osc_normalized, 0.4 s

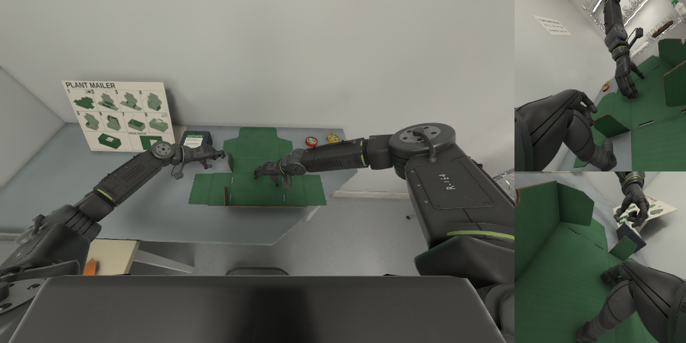R 494 -38 13, 2 2 -100, 40 91 3, 81, tips 13 -9 103, 18 89 104, 3 90 105, -11 90 102, -24 88 86. L 539 160 83, 18 -40 -90, -36 83 -43, 32, tips 13 -9 91, 13 -70 91, 5 -37 63, -8 -34 55, -18 -33 50. Base. Head 0 56. Camera 121 1 637, 56 0 -83, 0 -100 0

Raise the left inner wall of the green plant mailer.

[-0.001, 0.002, 0.000, 0.000, 0.000, 0.000, -0.76, 0.000, 0.000, 0.000, 0.000, 0.000, 0.000, 0.000, 0.000, 0.000, 0.000, 0.000, 0.000, 0.000, 0.000, 0.000, -0.273, 0.395, -0.205, 0.223, 0.085, -0.107, 0.20, 0.000, 0.000, 0.000, 0.000, 0.000, 0.000, 0.000, 0.000, 0.000, 0.000, 0.000, 0.000, 0.000, 0.000, 0.000, 0.000, 0.000, 0.000, 0.000, 0.000]
